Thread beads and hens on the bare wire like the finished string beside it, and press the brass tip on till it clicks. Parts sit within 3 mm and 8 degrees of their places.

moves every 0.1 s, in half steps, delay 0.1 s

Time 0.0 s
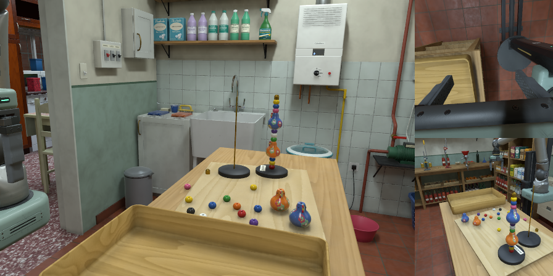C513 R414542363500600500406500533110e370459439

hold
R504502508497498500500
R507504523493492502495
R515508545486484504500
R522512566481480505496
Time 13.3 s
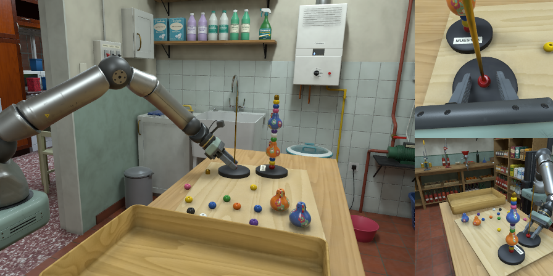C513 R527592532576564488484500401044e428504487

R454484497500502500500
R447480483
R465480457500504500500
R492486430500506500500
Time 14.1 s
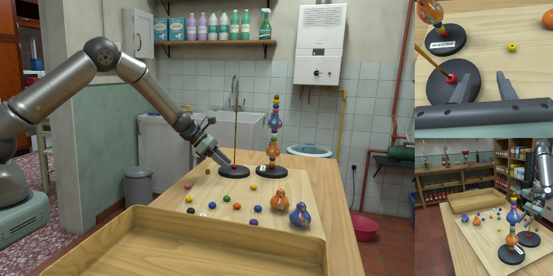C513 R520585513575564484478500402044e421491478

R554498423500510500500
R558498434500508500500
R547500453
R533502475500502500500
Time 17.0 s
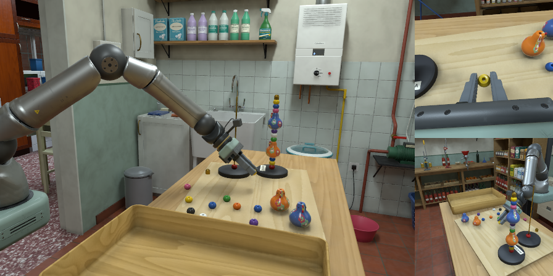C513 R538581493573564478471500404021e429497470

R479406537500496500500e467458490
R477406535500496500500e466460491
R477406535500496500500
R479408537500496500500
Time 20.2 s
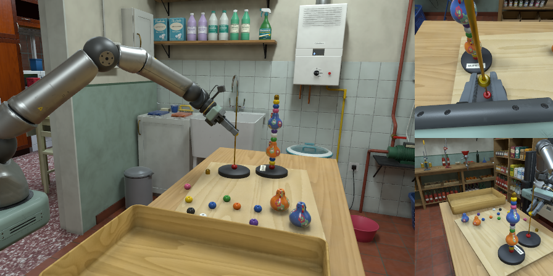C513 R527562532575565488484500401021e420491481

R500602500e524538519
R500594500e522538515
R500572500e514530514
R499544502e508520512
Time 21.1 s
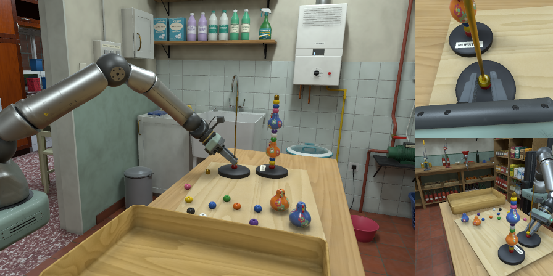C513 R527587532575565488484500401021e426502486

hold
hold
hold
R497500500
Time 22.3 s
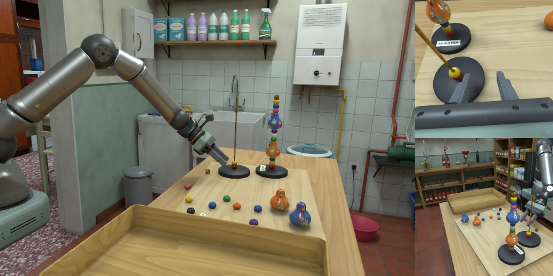C513 R517584515575564485481501402044e419489480

R517500391499506502500
R520500391499504502500
R521500389500506500500
R524500392500506500500
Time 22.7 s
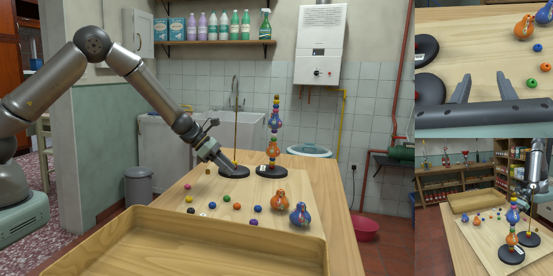C513 R521583490574564482477500403044e418485470

R528502394500506500500
R530502394500506500500e513504454
R532504398500504500500
R531504402500504500500
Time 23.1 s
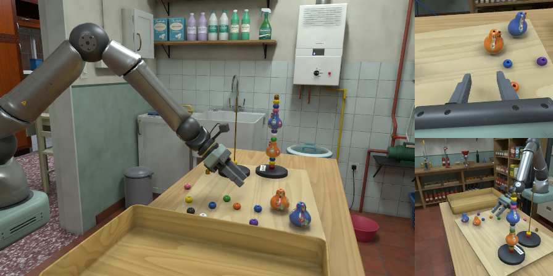C513 R528584467574564479473500404044e420485461

R524502427500504500500
R516500454
R509502479
R503500492
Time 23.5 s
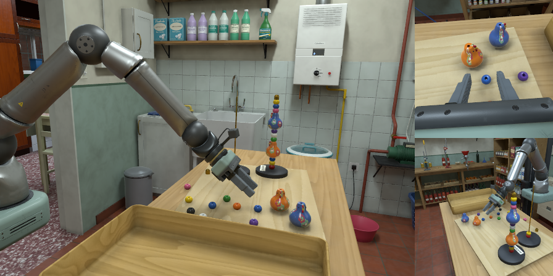C513 R532584453573565478471500404044e422486455

hold
hold
R506512499
R511526499
R517542495
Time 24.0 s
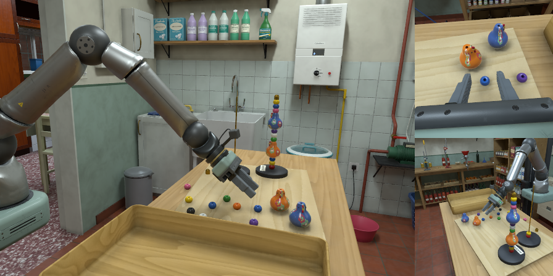C513 R533585452573564478471500404044e423487454

R519552495
R515542497
R507526498
R501510498
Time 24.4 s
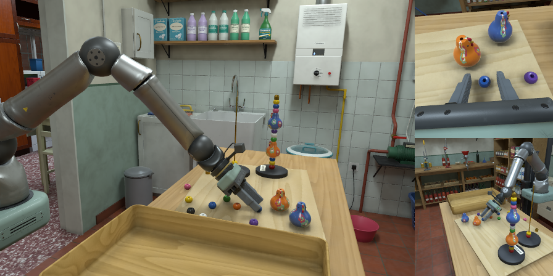C513 R537595452573565478471500404044e429494454

hold
hold
R499500502500500500460
R500500500500500500460
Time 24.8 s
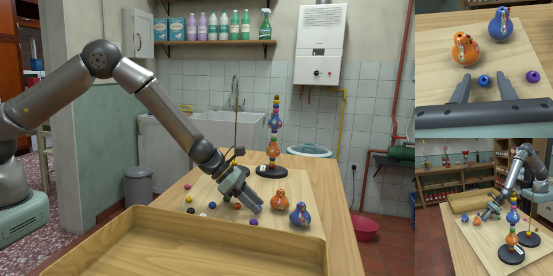C513 R537596451573564478471500404044e430495454

R500500500500500500460
R500500500500500500490
R500498500500500500490
R500486500500500500490
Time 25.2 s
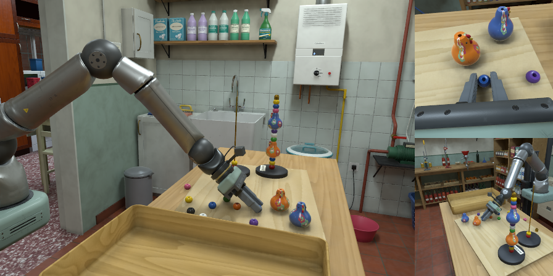C513 R537596451573564478471500404022e430495454

R500468503
R499442514e475470509
R496422530
R494420549500498500500
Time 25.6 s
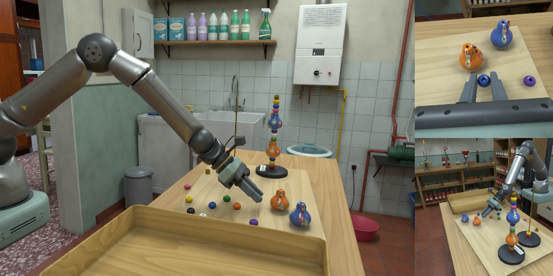C513 R537587454573564478471500404022e427491455

R495424565500496500500
R494428572500496500500
R491428572500496500500
R493428573
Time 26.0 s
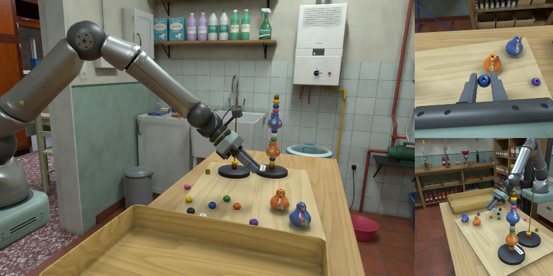C513 R535570468574564480473500404022e419484459

R494428572500496500500
R493430571e485486503
R494428572500496500500
R494428572500496500500
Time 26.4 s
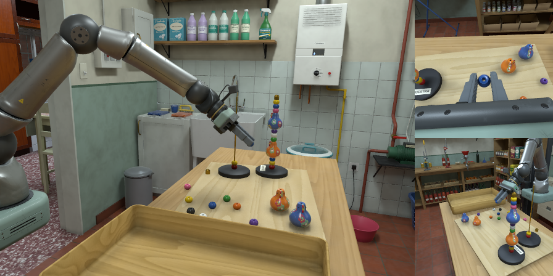C513 R533554484574564481476500403022e415480461

R493430573500496500500
R492428575500496500500
R493430573500496500500
R492432575
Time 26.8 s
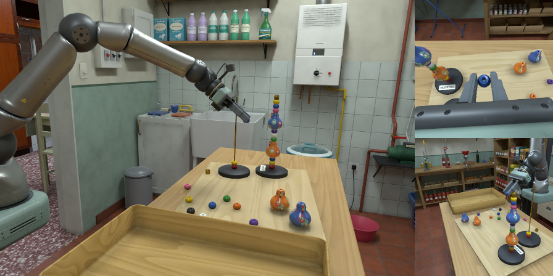C513 R531538500575565484479500402022e412478464

R492434575500496500500
R490434577
R489436578500496497500
R489440578500496497500
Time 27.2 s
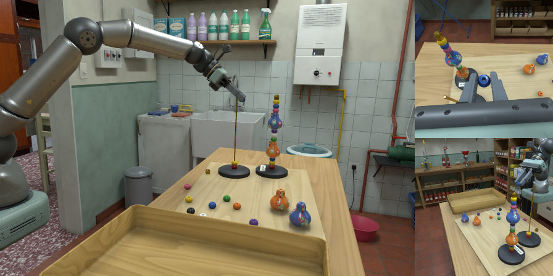C513 R529523517575565486481500402022e412480470

R490444571500496500500
R492460555
R495476535
R498490516
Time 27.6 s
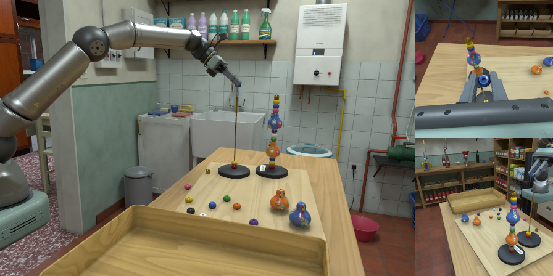C513 R527513531575565487484500401022e414484479

R500496503
hold
hold
R500516500
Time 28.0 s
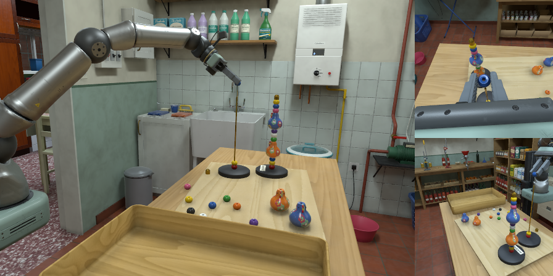C513 R527512532575564487484500401022e414485481

R500532500
R500542500
R500546500e503500490
R500544500
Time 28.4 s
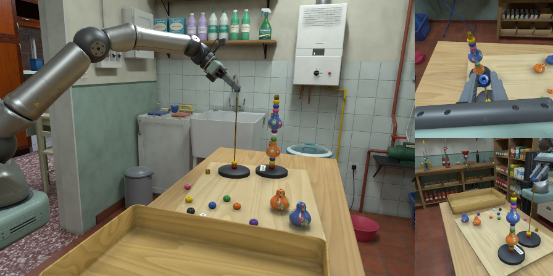C513 R527519532576564487484500401022e414485480

R500544500
R499562502
R502584501
R500596500
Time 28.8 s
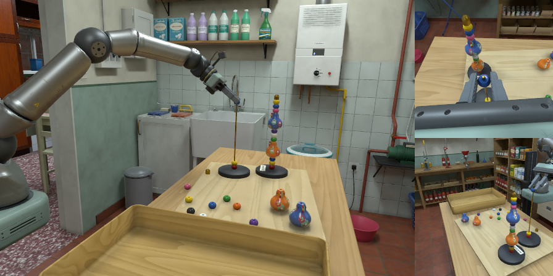C513 R527532532576564487483500401022e415485479

R500600500
R500600500
R500602500e518524509
R500602500e521528512
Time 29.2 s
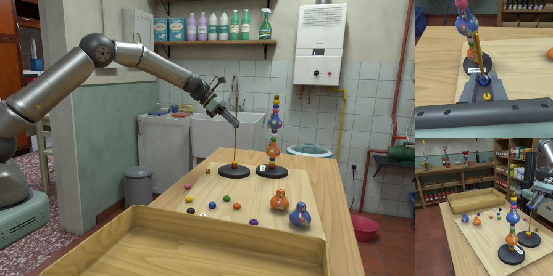C513 R527554532576564487483500401022e417489482

R500600500e519532518
R499596502e518534519
R500590500
R500566500
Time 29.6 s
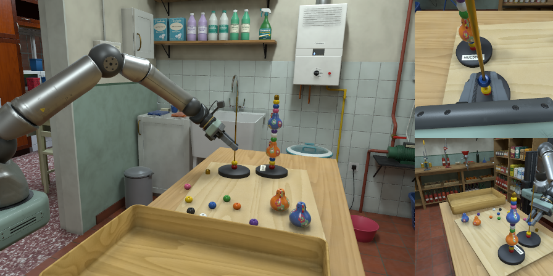C513 R527576532575564487483500401022e422496485

R499542502
R500518500
hold
hold
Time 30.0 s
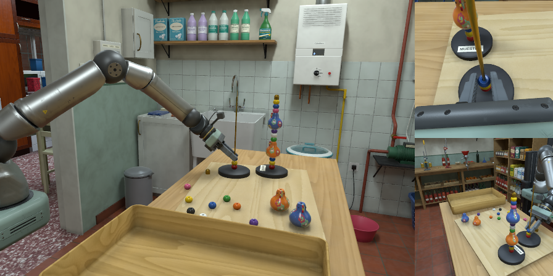C513 R527584532575564487484500401022e424500488

R500500500500500500522
hold
hold
hold
R497500500
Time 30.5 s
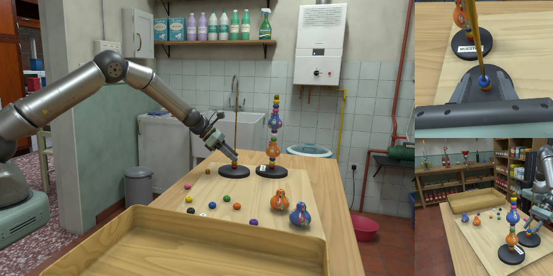C513 R527583532576564487484500401044e424500488

R486496502
R472490500
R455484492
R447480476500504500505
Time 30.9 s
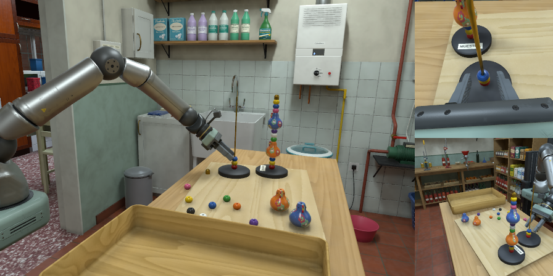C513 R522582532576564487484500401044e422497488

R464484446500508500500
R490490416500510500505
R508494399500512500500
R517496398500512500504e502482458
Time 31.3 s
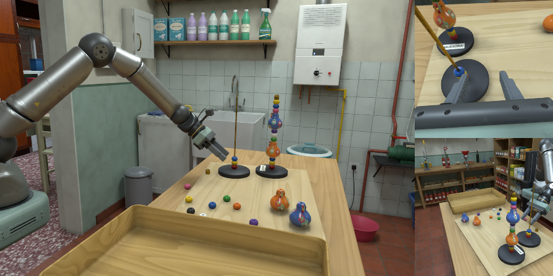C513 R517579518575564483478500402054e416488484

R523500401500512500500e509490459
R531500400500512500505
R535500405499512502500
R542502405499512502504
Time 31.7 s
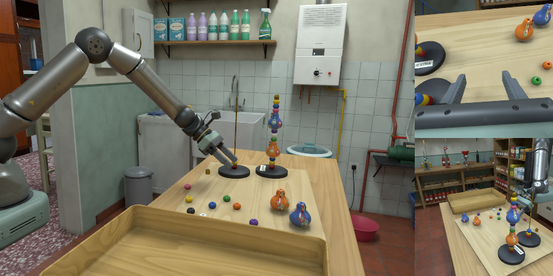C513 R522579496573564476469500405063e417486475

R546504406500512500500
R551504410500514500505
R554506415500512500500
R557508418500512500504
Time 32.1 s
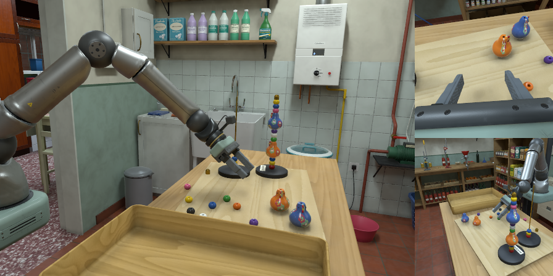C513 R533580476570564469460500408072e422489469

R559506422500512500500e537538463
R559506429500510500500
R545506446500508500500
R526504467
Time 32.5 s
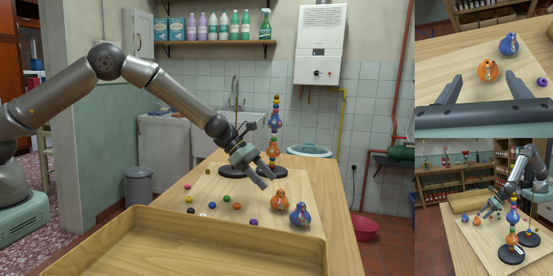C513 R546581459567565464452500412076e430497462

R511500486500502497500
hold
R500500503500500500500
hold
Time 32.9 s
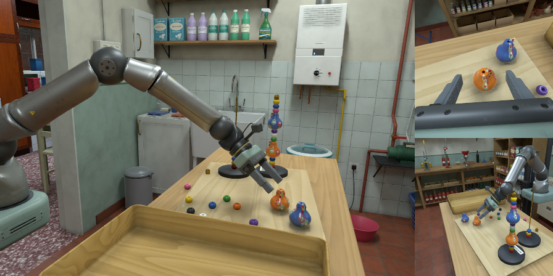C513 R548581457567564463451500413076e432499460

hold
R507514498
R513530493
R520548488
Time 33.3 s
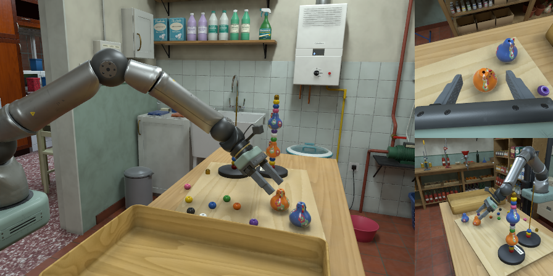C513 R549584456567564463451500413076e433501460

R525556484
R520550491
R508532496
R500512500
